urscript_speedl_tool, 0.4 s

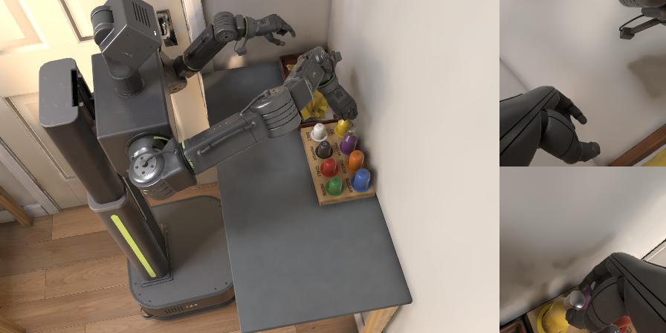R 211 1188 901, 17 98 11, 64 -2 -77, 17, tips 13 19 104, 12 60 106, 5 36 62, -9 34 55, -18 32 50. L 46 1115 1138, 61 79 11, -78 62 -14, 17, tips 12 -19 105, 13 -61 106, 5 -36 62, -8 -34 55, -18 -33 50. Base. Camera 1311, -5 85 52, 100 6 0

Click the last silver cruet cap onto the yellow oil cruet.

speedl(in_tool([0.004, 0.000, -0.021, 0.00, 0.00, 0.00]), a=5) # right
rq_move(200) # right
set_thumb([0.000, 0.000, 0.000]) # right
set_index([0.000, 0.000, 0.000]) # right
set_middle([0.000, 0.000, 0.000]) # right
set_ring([0.000, 0.000, 0.000]) # right
set_little([0.000, 0.000, 0.000]) # right
speedl(in_tool([0.000, 0.000, 0.000, 0.00, 0.00, 0.00]), a=5) # left
rq_move(200) # left
set_thumb([0.000, 0.000, 0.000]) # left
set_index([0.000, 0.000, 0.000]) # left
set_middle([0.000, 0.000, 0.000]) # left
set_ring([0.000, 0.000, 0.000]) # left
set_little([0.000, 0.000, 0.000]) # left
set_base([0.000, 0.000, 0.000])
